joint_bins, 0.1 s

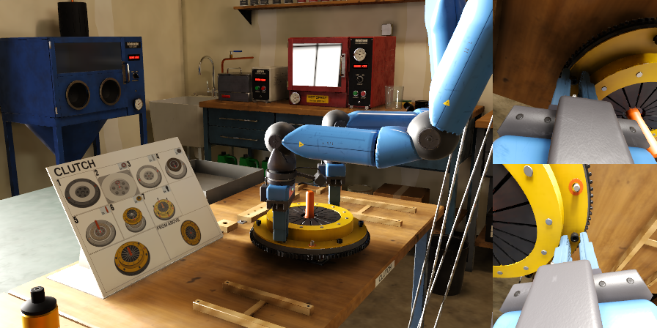R joints -9 -17 110 0 -93 13, 325 -178 903, 0 0 -100, -8 -100 0, 18. L joints -25 13 79 0 -91 12, 476 36 904, 0 0 -100, -22 -98 0, 17. Torso joints 839. Base. Camera 516 1194 1343, 3 -97 -23, -100 -3 -1

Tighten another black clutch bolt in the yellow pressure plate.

130 128 128 128 128 81 48 129 128 129 128 128 173 48 128 128 128 128
